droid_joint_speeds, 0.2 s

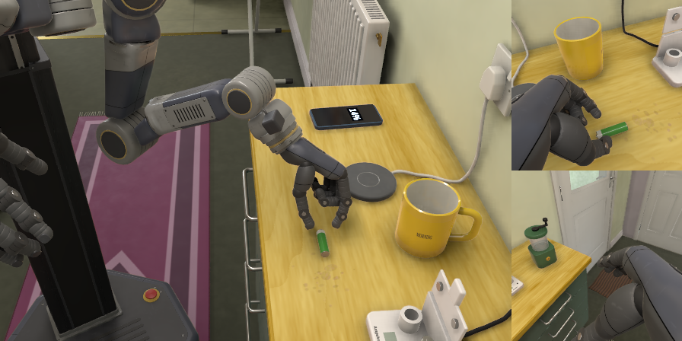R joints -76 94 65 119 -55 -86 -17, 473 -31 312, 21 56 -80, 97 -21 11, 96, tips 15 -12 123, 21 106 124, 4 106 125, -13 107 122, -28 104 102. L joints 87 -6 -55 122 -2 -72 39, 426 364 40, 44 -23 -87, -45 -89 1, 15, tips 15 -26 124, 16 -68 125, 6 -43 74, -10 -40 66, -21 -39 60. Torso joints 594. Camera 902 -38 660, -66 39 -64, 50 86 0

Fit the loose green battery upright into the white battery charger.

[0.00, 0.00, 0.00, 0.00, 0.00, 0.00, 0.00, 0.00, 0.000, 0.000, 0.000, 0.000, 0.000, 0.000, 0.000, 0.000, 0.000, 0.000, 0.000, 0.000, 0.000, 0.000, 0.000, 0.00, -0.18, 0.10, -0.08, -0.02, 0.18, -0.16, 0.91, 0.000, -0.011, -0.001, 0.000, 0.014, -0.001, 0.000, 0.001, -0.003, 0.000, 0.000, 0.000, 0.000, 0.000, 0.000, 0.000]
